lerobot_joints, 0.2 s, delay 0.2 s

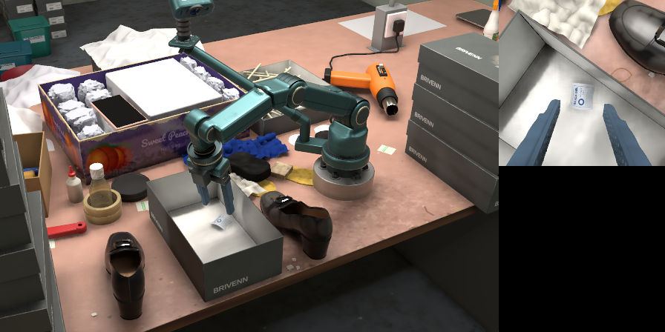R joints 34 55 50 -5 88 -18, 251 -237 64, -23 6 -97, 25 97 0, 52. Camera 1236 119 850, -80 -23 -55, -28 96 1
{"j1.pos": 33.6, "j2.pos": 55.2, "j3.pos": 50.2, "j4.pos": -4.5, "j5.pos": 87.9, "j6.pos": -18.1, "grip.pos": 65}

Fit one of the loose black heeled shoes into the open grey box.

{"j1.pos": 33.9, "j2.pos": 53.6, "j3.pos": 31.0, "j4.pos": -1.8, "j5.pos": 99.0, "j6.pos": -25.8, "grip.pos": 56}
